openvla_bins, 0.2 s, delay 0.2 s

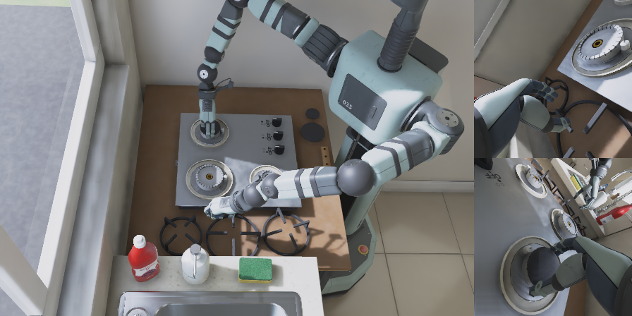R -97 -112 1725, -7 55 83, 3 83 -55, 71, tips 12 -5 104, 21 79 105, 5 79 105, -8 37 47. L -48 177 1495, -5 56 82, 99 15 -5, 43, tips 13 -11 104, 20 -67 105, 5 -67 105, -8 -34 56. Base. Camera 1429, 6 -58 -81

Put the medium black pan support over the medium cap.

129 122 120 128 128 128 255 128 128 128 128 130 128 128 130 128 128 127 131 128 128 128 128 128 128 137 128 128 128 128 128 128 128 128 128 128 128 128 128 128 128
